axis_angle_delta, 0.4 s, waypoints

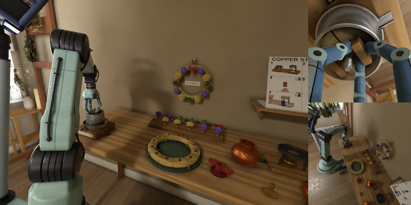R 357 217 143, -7 -2 -100, -42 91 1, 22, tips 0 -20 148, 15 8 146, -17 10 147. Base. Camera -291 -394 456, 91 29 -28, 32 -95 3

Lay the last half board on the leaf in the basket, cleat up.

position: 0.0 0.0 0.0; gripper: 3.0; thumb: 0.0 -0.4 0.0; index: 0.3 0.2 0.0; middle: -0.3 0.2 -0.1
base: 0.0 0.0 0.0
